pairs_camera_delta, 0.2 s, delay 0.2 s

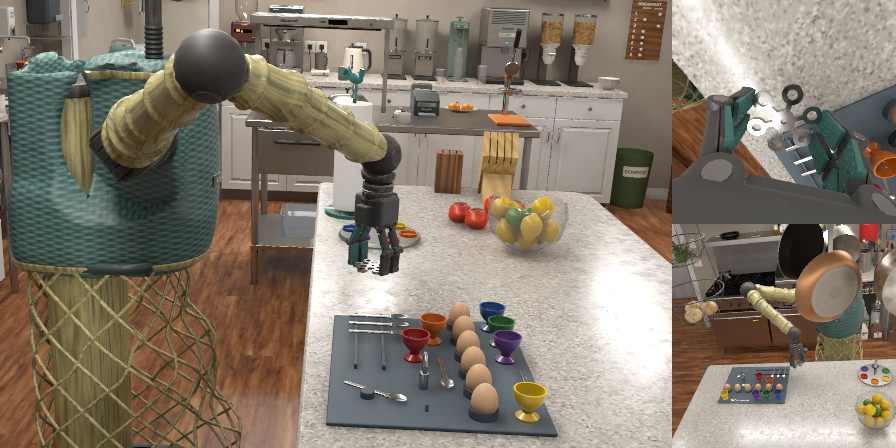R 78 80 1759, -5 96 27, 70 23 -67, 76. Base. Camera 665, 4 -96 -28

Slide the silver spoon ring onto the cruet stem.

position x=+10 y=-43 z=+88 rotation rx=+1.2 ry=-16.9 rz=-5.2 grip=-15 | base forward=+0 left=+0 turn_left=+0.0
